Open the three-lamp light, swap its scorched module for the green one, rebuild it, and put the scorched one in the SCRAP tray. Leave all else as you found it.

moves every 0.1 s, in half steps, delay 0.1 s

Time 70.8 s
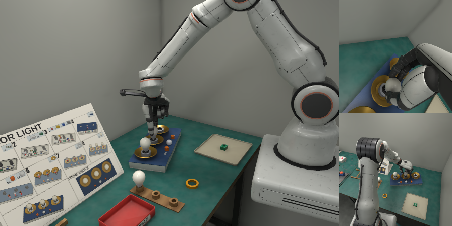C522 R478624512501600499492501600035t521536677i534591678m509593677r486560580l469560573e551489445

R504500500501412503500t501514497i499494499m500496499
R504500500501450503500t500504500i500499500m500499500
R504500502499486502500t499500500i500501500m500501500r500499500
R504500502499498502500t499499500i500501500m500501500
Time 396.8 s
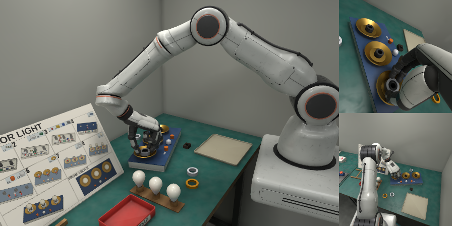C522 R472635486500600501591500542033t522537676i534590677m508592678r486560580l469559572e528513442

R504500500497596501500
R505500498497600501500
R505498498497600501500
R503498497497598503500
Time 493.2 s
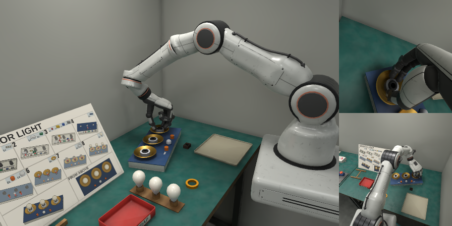C522 R485634540500600500587500550031t521541676i534592677m509594678r486558588l470557580e534521467

Rt500492500i500507500m500507500r500500501l500500501
Rt500491500m500507500r500500503l500500502
Rt501492501i500505501m500508501
R503492499t501492501i500504501m500508501r500500503l500500502
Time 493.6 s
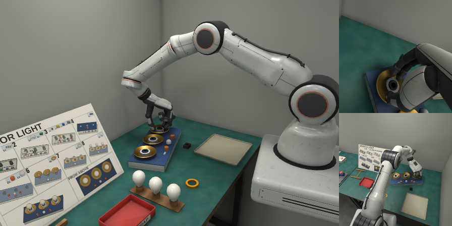C522 R485635540500600500587500549041t521536675i534598677m509598676r486558590l470557581e534522467

R503468499t501492501i500504501m500508502r500500503l500499502
R504448491500498500500t500489501i500506501m500509502r500499502
R507442462500492500500t500495500m500503500l500499502
R513454432501486498500t499500500i500503500m500499500r500500501l501499501
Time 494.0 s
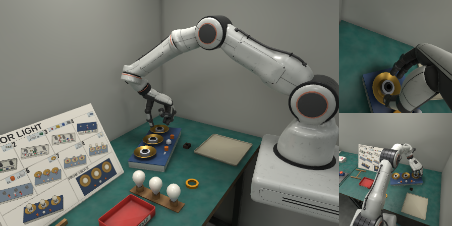C522 R485627539499600500586500551059t522526677i534604678m509608679r486557593l469556583e536518466

R516474409501482498500t500503500l501500501
R516490398500478500500m500498500
R518496395500476500500
R519496395499474497500
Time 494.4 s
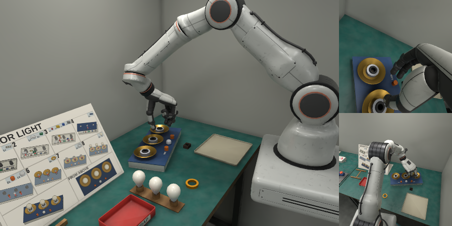C522 R488623519499600501577500563057t521528677i534605678m509605678r486557594l470556585e541502454

R519498395499474497500
R519498395498472499500
R519496395498470499500
R519496397498470499500
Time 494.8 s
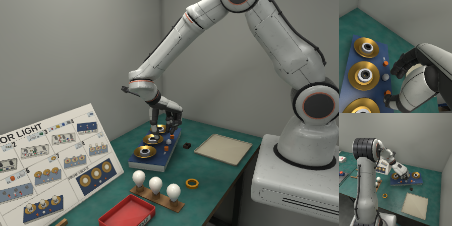C522 R492622495500600501562499578056t521528677i534605678m509605678r486557594l470556585e548490441

R517496397498470499500
R518498395498470499500
R519498397496470498500
R519496397496470498500
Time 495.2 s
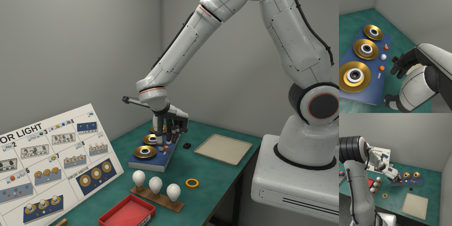C522 R496622469500600501539499592056t521528677i534605678m509605678r486557594l470556585e557482427

R519496397498470499500
R517498397498472499500
R517498397496474498500
R517498397496474498500
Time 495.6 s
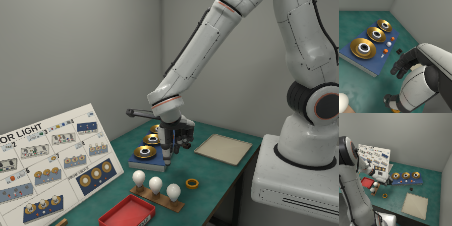C522 R499622449500600502521498598056t521528677i534605678m509605678r486557594l470556585e563479420

R516498403496478500500
R515498411496480500500
R512496423496484498500
R511496437496488498500
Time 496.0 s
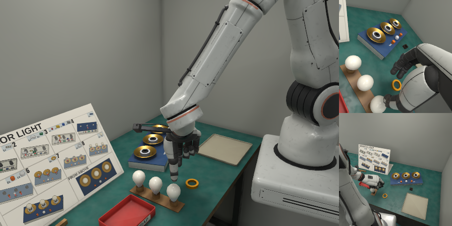C522 R503621428499600501504499600056t521528677i534605678m509605678r486557594l470556585e569477413

R508498456496492498500
R503500471
R501500487498498499500
hold
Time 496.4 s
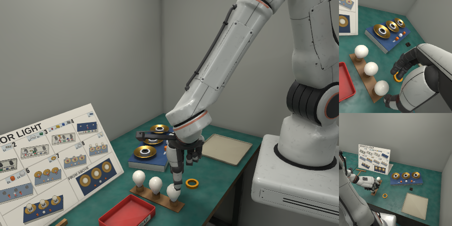C522 R504621419500600501499499600056t521528677i534605678m509605678r486557594l470556585e570477409

hold
hold
R500498500
R498502499
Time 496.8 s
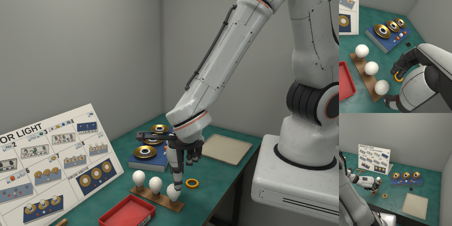C522 R504621419500600501498499600056t521528677i534605678m509605678r486557594l470556585e570477409

R491512501
R484524502
R485528500
R493530501
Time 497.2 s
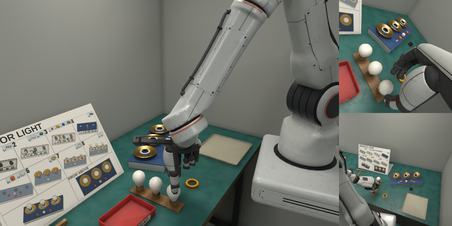C522 R501625418500600501498499600056t522528677i534605678m509605678r486557594l470556585e567478408

R497528501
R501524503
R501520503
R501516503
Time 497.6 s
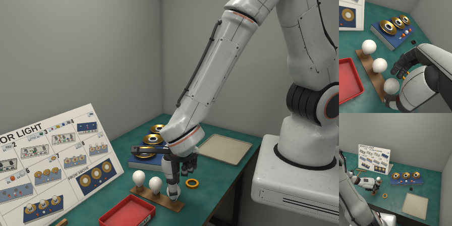C522 R501631418500600501498499600056t521528677i534605678m509605678r486557594l470556585e561481406

hold
hold
hold
Rt500504500i500495500m500496500
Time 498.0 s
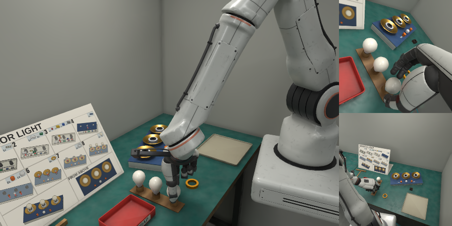C522 R500633418500600500498500600056t521528677i534605678m509605678r486557594l470556585e559482406

Rt500505500i500494500m500494500
Rt500505500i500494500
Rt500504500i500494500m500494500
Rt500504500i500494500m500495500
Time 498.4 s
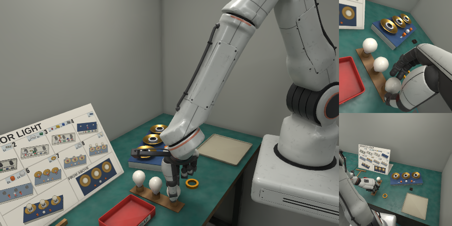C522 R500633418500600500498500600045t522533677i534599678m509600678r486557594l470556585e560482406

Rt500504500i500494500m500494500
Rt500505500i500494500m500494500
Rt500501500i500499500m500499500
Rt500509498i499497499m500497498r500500498l500500499
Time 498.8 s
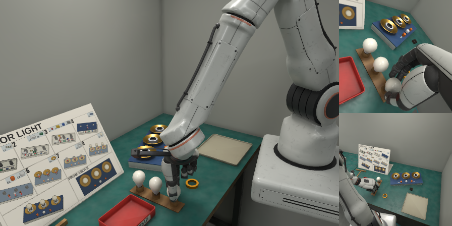C522 R500633418500600500498500600038t522534677i534593679m509594679r486557594l470556585e560482406

Rt501516496i499494498m500494497r500500496l500500496
Rt501520495i499491497m500491496r500500496l501500496
Rr500500496l501501496
Rt502519495i499490497m500489496r499500496l501501496
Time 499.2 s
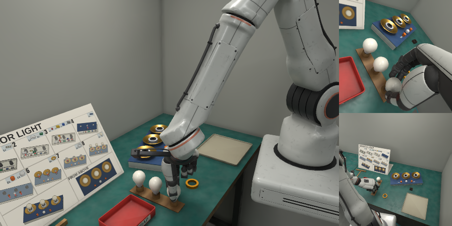C522 R500633418500600500498500600035t521537677i534592678m509594678r486557590l470556581e560482406

Rm499490497r499500496
Rr500501496l500501497
Ri498491498r500501496l500501497
hold
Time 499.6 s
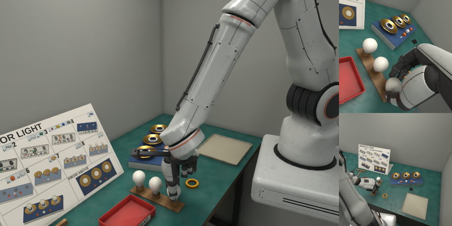C522 R500633418500600500498500600035t521537676i534592678m509594678r486558585l470557576e560482406

Rm500490497r500501496l500501497
hold
R503498503
Rr499502498l500501499
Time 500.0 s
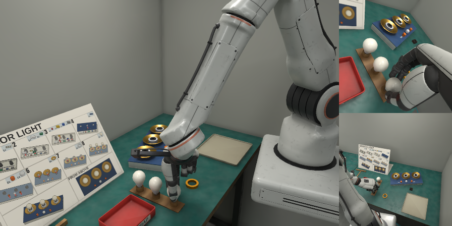C522 R500633418500600500498500600035t521537676i533592678m509594678r486559581l469559573e560482406

hold
hold
R502494501
R502484501
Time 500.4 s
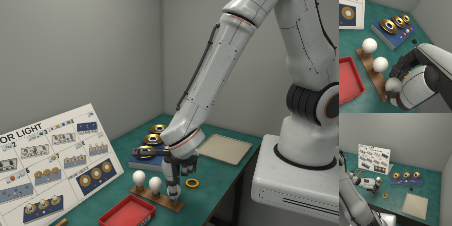C522 R501632419500600500498500600035t521537676i533592678m509594678r486560579l469560572e560482406

R502474501
R501468503
R497452512500496500500
R490434528500490500500
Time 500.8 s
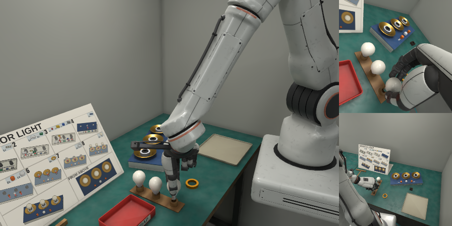C522 R500626419500600500498500600035t521537676i533592678m509594678r486560579l469560572e563480407

R482434553500482500500
R473448580500478500500
R467468595500476500500
R463482599502472501500
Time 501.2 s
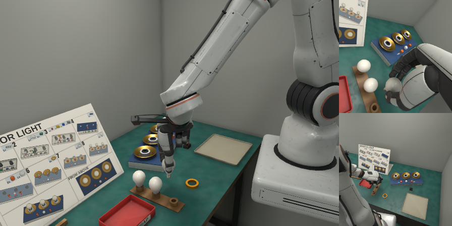C522 R495614432500600500484501599035t521537676i533592678m509594678r486560579l469560572e575475415

R464492602502470501500
R465498600501470503500
R464498604503470503500
R464498604503472503500
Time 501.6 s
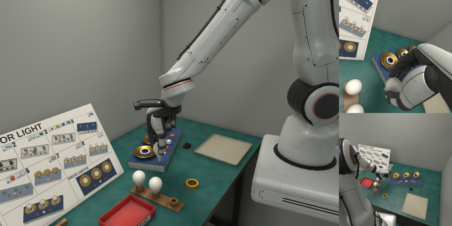C522 R487612454501600499461502592035t521537676i533592678m509594678r486560579l469560572e577474422

R463498599503474503500
R465500596504476502500
R471498585504480502500
R475498570503486503500
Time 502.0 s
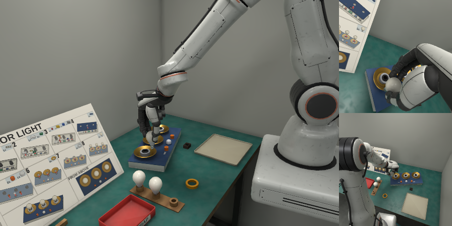C522 R479612476502600499444501583035t521537676i533592678m509594678r486560579l469560572e573475429

R480498553501490503500
R486498540501494503500
R492498525
hold
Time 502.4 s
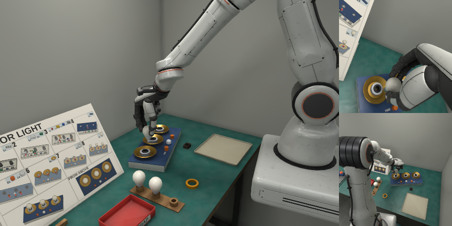C522 R475612487501600500438501579035t521537676i533592678m509594678r486560579l469560572e569477435

R500498500502500501500
hold
hold
R496506494t502516496i499492498m500492497r500501500
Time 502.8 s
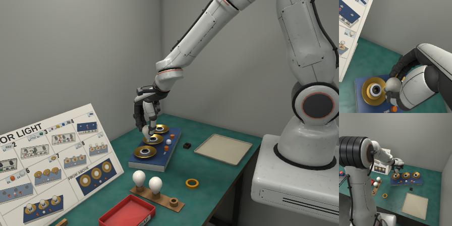C522 R475612487500600500438500579035t521537676i533592678m509594678r486560579l469560572e569477435

R486518488t502515497i499493498m500492498
R484526487t502514498m500493498
R489528491t502513498i499494499
R495524496t502513497
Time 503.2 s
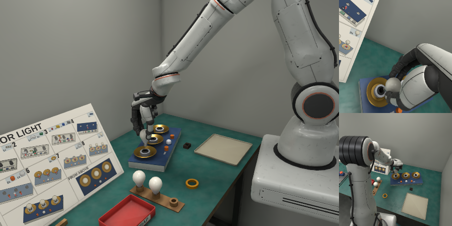C522 R472617485501600500438500579036t522536677i534592678m509594678r486561580l469560572e565479435

R501518498i499495499m500494498
R502512501t501512497
R502510501
R502508501
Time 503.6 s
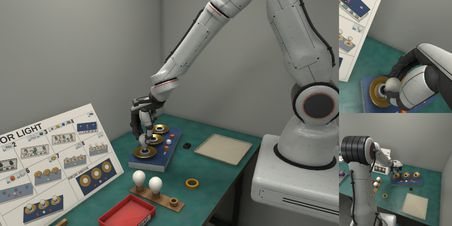C522 R471621485501600500438500579036t522536677i533592678m509594678r486561580l469560572e562481436

R502506501
R502506501
R502506501
hold
